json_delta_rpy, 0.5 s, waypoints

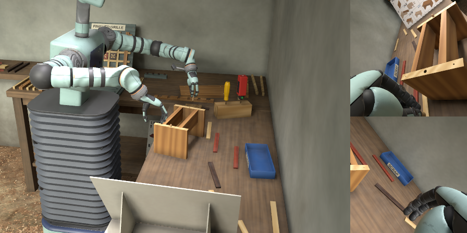R 465 -407 250, 1 1 -100, 99 17 1, 44, tips 13 11 104, 17 67 106, 4 68 105. L 560 84 174, 3 -5 -100, -50 87 -6, 0, tips 14 -35 104, 18 -42 105, 3 -45 106. Base. Camera 744 -1772 893, -13 90 -41, 99 15 2

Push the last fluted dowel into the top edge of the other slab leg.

{"right": {"position": {"x": -0.4, "y": 0.3, "z": 0.3}, "thumb": {"thumb_x": 0.1, "thumb_y": 0.1, "thumb_z": 0.0}, "index": {"index_x": 0.0, "index_y": 0.1, "index_z": 0.0}, "middle": {"middle_x": 0.0, "middle_y": 0.1, "middle_z": 0.0}}, "left": {"position": {"x": -7.8, "y": -86.8, "z": 11.1}, "rotation": {"roll": -1.2, "pitch": -0.4, "yaw": 0.0}, "thumb": {"thumb_x": -0.1, "thumb_y": -5.7, "thumb_z": -1.9}, "index": {"index_x": -0.9, "index_y": 1.9, "index_z": -0.7}, "middle": {"middle_x": 1.0, "middle_y": 2.7, "middle_z": -1.1}}, "base": {"forward": 0.1, "left": 0.1, "turn_left": 0.0}}
